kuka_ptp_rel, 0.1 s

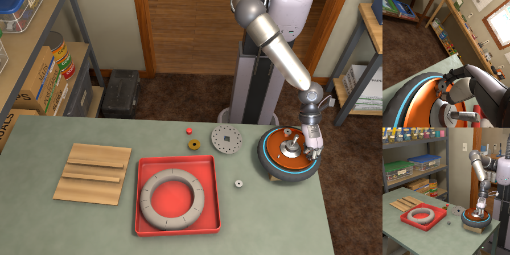R joints 120 7 43 85 -91 -34 70, 589 47 121, -1 0 -100, 98 22 -1, 17, tips 11 25 104, 20 55 106, 5 54 105, -8 36 47. Torso joints 831. Base. Camera 1128 -300 984, -58 -3 -81, -5 100 0

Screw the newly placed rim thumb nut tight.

PTP_REL {A1 -1.12, A2 -3.45, A3 0.13, A4 -4.29, A5 3.97, A6 -7.37, A7 6.35}
GRIP(2.3)
